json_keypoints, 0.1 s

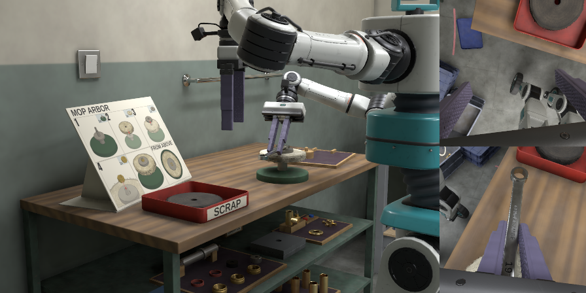R 503 -37 930, -21 61 -76, 95 32 0, 19. L 319 371 1075, 0 0 -100, 50 -86 0, 128. Base. Camera -477 1291 1227, 66 -73 -17, -74 -67 -1
{"right": {"points": [528.2, -110.6, 1021.9, 484.4, -43.5, 930.4, 521.6, -30.9, 930.3]}, "left": {"points": [318.4, 370.9, 1194.8, 356.1, 307.1, 1074.9, 281.6, 434.9, 1074.7]}, "base": [0.0, 0.0, 0.000]}

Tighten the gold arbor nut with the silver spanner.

{"right": {"points": [532.6, -108.9, 1021.9, 505.4, -35.4, 930.4, 526.2, -30.9, 930.3]}, "left": {"points": [319.0, 371.2, 1194.4, 356.7, 307.4, 1074.5, 282.2, 435.2, 1074.4]}, "base": [0.1, 0.0, 0.000]}
